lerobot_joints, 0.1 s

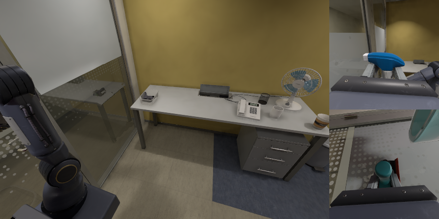R joints -74 14 -77 121 116 59 -44, 486 -60 1307, 66 74 8, -2 -9 100, 31. L joints 18 30 96 56 -12 58 148, 401 -20 1613, 16 -99 -3, -98 -16 -11, 47. Torso joints 582. Base. Camera -454 -57 1607, 30 -76 -58, -94 -33 -6
{"right_j1.pos": -74.5, "right_j2.pos": 14.3, "right_j3.pos": -76.6, "right_j4.pos": 121.4, "right_j5.pos": 115.9, "right_j6.pos": 58.7, "right_j7.pos": -44.1, "right_grip.pos": 28, "left_j1.pos": 18.4, "left_j2.pos": 30.3, "left_j3.pos": 96.3, "left_j4.pos": 55.7, "left_j5.pos": -11.6, "left_j6.pos": 58.0, "left_j7.pos": 147.9, "left_grip.pos": 43, "t1.pos": 581.8, "forward.pos": 0.0, "left.pos": 0.0, "turn_left.pos": 0.0}

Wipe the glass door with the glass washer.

{"right_j1.pos": -74.2, "right_j2.pos": 14.8, "right_j3.pos": -76.5, "right_j4.pos": 121.2, "right_j5.pos": 116.5, "right_j6.pos": 58.6, "right_j7.pos": -44.1, "right_grip.pos": 0, "left_j1.pos": 22.1, "left_j2.pos": 30.2, "left_j3.pos": 98.8, "left_j4.pos": 58.0, "left_j5.pos": -10.3, "left_j6.pos": 57.6, "left_j7.pos": 147.3, "left_grip.pos": 52, "t1.pos": 581.8, "forward.pos": 0.1, "left.pos": 0.0, "turn_left.pos": 0.0}
